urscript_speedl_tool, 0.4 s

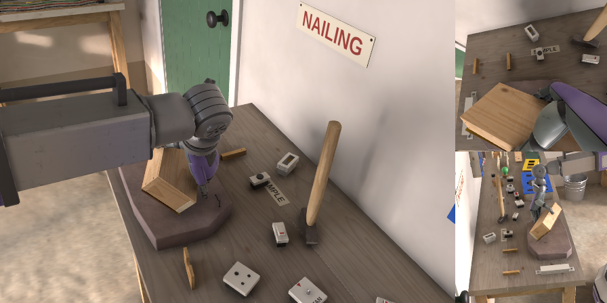R -82 489 587, -69 57 45, 66 75 6, 92, tips 16 -10 122, 21 99 120, 5 95 124, -12 98 120, -30 118 85. Base. Camera 601, 2 62 79, 100 -3 0

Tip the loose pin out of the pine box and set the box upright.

speedl(in_tool([0.004, 0.007, -0.012, 0.19, 0.02, 0.08]), a=5)
rq_move(43)
set_thumb([0.000, 0.000, 0.000])
set_index([0.000, 0.000, 0.000])
set_middle([0.000, 0.000, 0.000])
set_ring([0.000, 0.000, 0.000])
set_little([0.000, 0.000, 0.000])
set_base([0.000, 0.000, 0.000])
